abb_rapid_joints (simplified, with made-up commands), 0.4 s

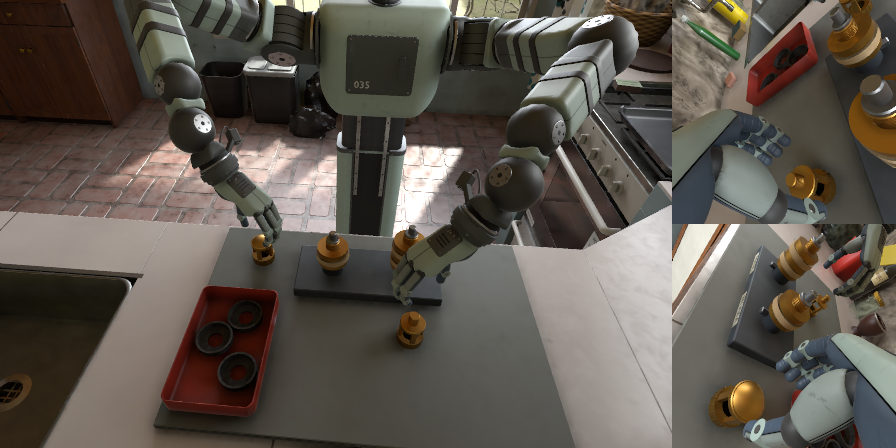R joints 139 47 24 112 16 -23 -87, 473 -204 94, 0 0 -100, 43 90 0, 52, tips 12 7 105, 18 72 105, 3 72 105, -11 72 102. L joints 113 26 59 78 33 -28 -86, 589 74 112, 0 0 -100, -43 90 0, 57, tips 12 -4 105, 18 -74 105, 3 -73 106, -11 -73 102. Torso joints 781. Base. Camera 994 -29 610, -73 -5 -69, -8 100 1
T_ROB_R: MoveAbsJ [139.4,47.1,24.1,111.6,15.8,-23.3,-87.4], v10, fine, tool0;
T_ROB_R: g_MoveTo 51.7;
T_ROB_R: Set_thumb [12.5,7.4,104.7];
T_ROB_R: Set_index [18.0,71.5,105.2];
T_ROB_R: Set_middle [3.4,71.9,104.8];
T_ROB_R: Set_ring [-10.8,72.4,102.1];
T_ROB_L: MoveAbsJ [112.7,26.1,59.3,77.9,33.1,-27.9,-86.2], v10, fine, tool0;
T_ROB_L: g_MoveTo 57.0;
T_ROB_L: Set_thumb [12.4,-4.2,104.7];
T_ROB_L: Set_index [17.8,-74.1,105.4];
T_ROB_L: Set_middle [3.1,-73.4,105.6];
T_ROB_L: Set_ring [-10.6,-72.8,102.1];
Set_torso [780.8];
Set_base [0.0,0.0,0.0];

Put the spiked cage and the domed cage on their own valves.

T_ROB_R: MoveAbsJ [139.6,47.2,24.1,111.8,15.8,-23.2,-87.4], v10, fine, tool0;
T_ROB_R: g_MoveTo 51.8;
T_ROB_R: Set_thumb [12.6,7.0,104.7];
T_ROB_R: Set_index [18.0,71.7,105.2];
T_ROB_R: Set_middle [3.4,71.7,104.8];
T_ROB_R: Set_ring [-10.7,72.6,102.1];
T_ROB_L: MoveAbsJ [109.1,21.3,57.0,66.5,30.7,-32.9,-88.9], v150, fine, tool0;
T_ROB_L: g_MoveTo 50.0;
T_ROB_L: Set_thumb [12.5,-9.2,104.7];
T_ROB_L: Set_index [17.9,-70.6,105.4];
T_ROB_L: Set_middle [3.1,-70.8,105.5];
T_ROB_L: Set_ring [-10.6,-72.6,102.1];
